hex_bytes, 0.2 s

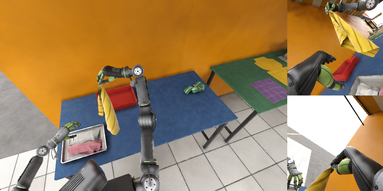R -251 520 569, -74 66 -8, -66 -75 -5, 0, tips 13 43 124, 21 48 125, 7 50 127, -12 47 122, -28 49 109. L -505 908 480, 45 64 62, -38 77 -52, 83, tips 15 3 124, 21 -95 127, 4 -96 125, -12 -97 121, -27 -95 107. Base. Camera 1909, -1 74 67, 100 2 0

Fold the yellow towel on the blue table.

7F97F87FB800800800FFF8008008008008008008008008008008008008008008008027FB8078008008002348008008008008008008008008008008008008008008007B8512801
